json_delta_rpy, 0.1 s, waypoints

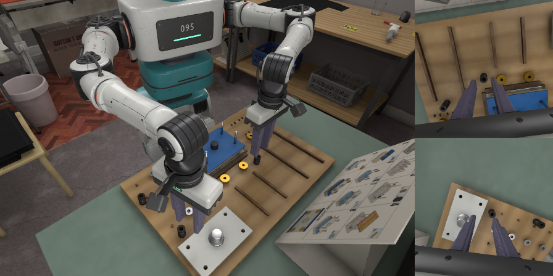R 638 -257 103, 0 0 -100, -91 -42 0, 38. L 530 33 88, 0 0 -100, 20 -98 0, 34. Base. Camera 890 -369 619, -62 38 -69, 51 86 1

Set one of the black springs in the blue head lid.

{"right": {"position": {"x": -0.8, "y": 0.3, "z": 0.4}, "rotation": {"roll": -0.2, "pitch": 0.2, "yaw": 0.1}}, "left": {"position": {"x": 0.0, "y": 0.2, "z": 0.8}, "rotation": {"roll": 0.1, "pitch": -0.4, "yaw": 0.1}}}
